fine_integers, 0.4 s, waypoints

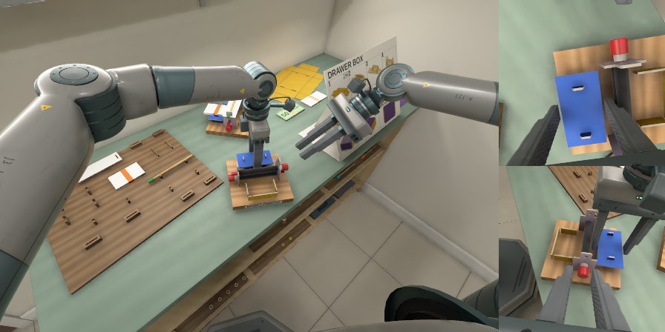R 526 -275 130, 5 71 -71, 100 -7 0, 28. L 600 -157 52, 0 1 -100, -100 8 0, 67. Base. Camera 131 -22 578, 63 -16 -76, -24 -97 0
52592,-27538,12965,-18333,-17038,-7613,2768,60038,-15733,5189,-21300,23055,128,6707,0,0,0

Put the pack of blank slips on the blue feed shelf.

52584,-27533,12968,-18335,-17040,-7612,2768,60661,-12200,12050,-21964,22460,101,6708,-2,-5,0
